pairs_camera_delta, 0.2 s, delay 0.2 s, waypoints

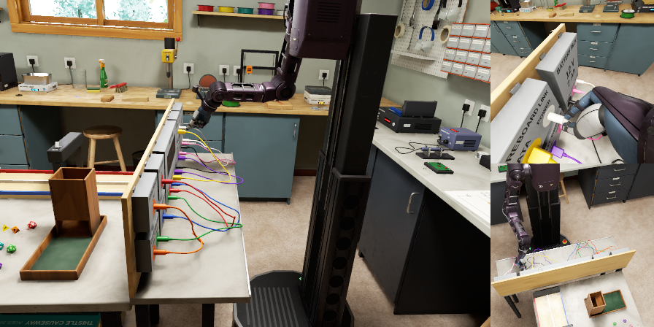R -230 -145 1457, -62 78 -5, -8 0 100, 0, tips 13 31 105, 19 45 106, 6 37 53, -8 36 47, -18 35 43. Base. Camera 611, 6 -93 -38

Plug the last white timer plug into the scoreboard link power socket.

position x=-7 y=+0 z=-4 rotation rx=-0.3 ry=-0.8 rz=+0.1 grip=+1 thumb thumb_x=+1 thumb_y=+15 thumb_z=-5 index index_x=-3 index_y=-16 index_z=-7 middle middle_x=+0 middle_y=+0 middle_z=+0 ring ring_x=+0 ring_y=-1 ring_z=+0 little little_x=+0 little_y=+0 little_z=+0 | base forward=+0 left=+0 turn_left=+0.0
